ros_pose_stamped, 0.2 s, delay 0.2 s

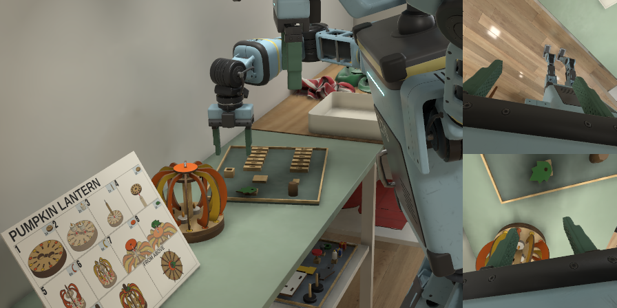R 428 -339 162, -1 0 -100, -98 18 1, 70. L 323 288 531, 0 0 -100, 0 -100 0, 110. Base. Camera 407 1362 812, 1 -93 -36, -100 0 -5
right_pose: {position: {x: 0.4283, y: -0.3390, z: 0.1621}, orientation: {x: 0.639, y: -0.770, z: -0.006, w: 0.005}}
right_gripper: {position: 0.0695}
left_pose: {position: {x: 0.3228, y: 0.2877, z: 0.5306}, orientation: {x: -1.000, y: 0.000, z: -0.001, w: 0.000}}
left_gripper: {position: 0.1100}
base: {forward: 0.0000, left: 0.0000, turn_left: 0.000}

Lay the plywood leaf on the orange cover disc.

right_pose: {position: {x: 0.4029, y: -0.3909, z: 0.1099}, orientation: {x: 0.402, y: -0.916, z: -0.002, w: 0.009}}
left_pose: {position: {x: 0.3225, y: 0.2878, z: 0.5307}, orientation: {x: -1.000, y: 0.000, z: -0.001, w: 0.001}}
base: {forward: -0.0001, left: -0.0002, turn_left: 0.000}
